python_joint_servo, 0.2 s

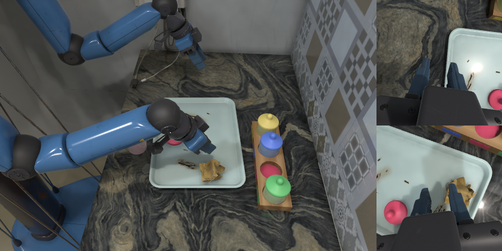R joints -17 14 93 12 -76 -19, 595 -14 105, 43 34 -84, 59 -80 -3, 32. L joints 13 8 111 6 -89 -11, 565 300 150, 50 0 -87, 0 -100 0, 32. Torso joints 775. Base. Camera 588 -517 752, -6 66 -75, 100 8 -1
right.servo_j([-0.290, 0.243, 1.622, 0.213, -1.327, -0.332])
right.gripper.move(0.032)
left.servo_j([0.220, 0.136, 1.933, 0.106, -1.558, -0.196])
left.gripper.move(0.032)
torso.move(0.775)
base.move(0.000, 0.000, 0.000)

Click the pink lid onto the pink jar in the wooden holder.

right.servo_j([-0.363, 0.114, 1.743, 0.272, -1.303, -0.429])
